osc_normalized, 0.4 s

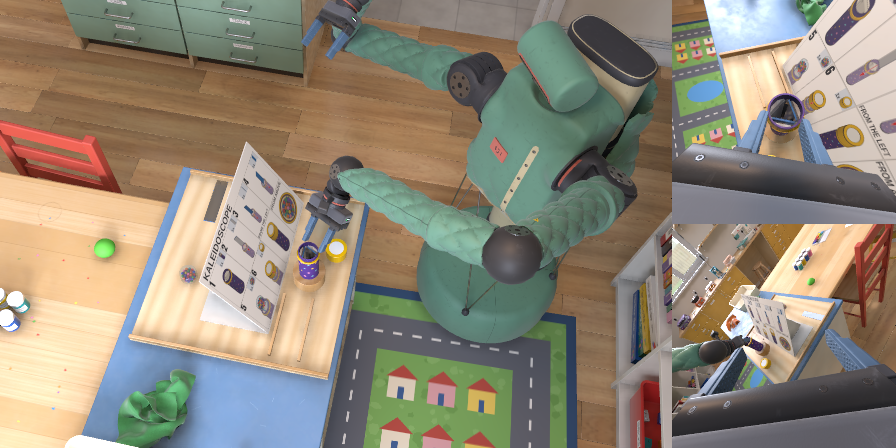R 446 -501 411, 86 19 -48, -1 -93 -38, 110. L 726 -130 184, 62 19 -76, 22 -97 -6, 44. Base. Camera 1204 563 1744, -31 -39 -87, -80 60 2

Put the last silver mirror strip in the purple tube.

[0.071, -0.011, -0.013, -0.011, 0.006, 0.028, -0.27, -0.001, -0.002, 0.076, 0.000, 0.000, 0.000, 0.20, 0.000, 0.000, 0.000]
